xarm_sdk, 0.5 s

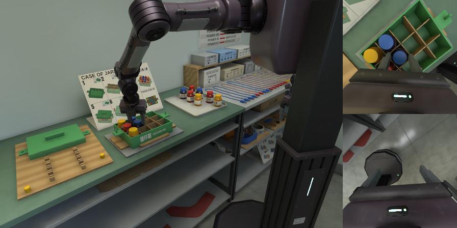R 285 -244 804, 0 0 -100, 0 -100 0, 110. L 255 582 886, 33 -9 -94, -26 -97 0, 49. Base. Camera -658 542 1349, 89 -12 -43, -15 -99 -4
right.set_servo_cartesian([285.5, -244.3, 804.5, 179.9, 0.1, 0.0])
right.set_gripper_position(850)
left.set_servo_cartesian([254.8, 581.7, 886.2, 180.0, -20.0, -14.8])
left.set_gripper_position(375)
base.move(0.0, 0.0, 0.0)

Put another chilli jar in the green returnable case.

right.set_servo_cartesian([285.2, -244.4, 804.6, 179.9, 0.1, 0.0])
left.set_servo_cartesian([260.4, 576.8, 943.7, 180.0, -20.0, -14.8])
left.set_gripper_position(422)
base.move(0.0, 0.1, 0.0)
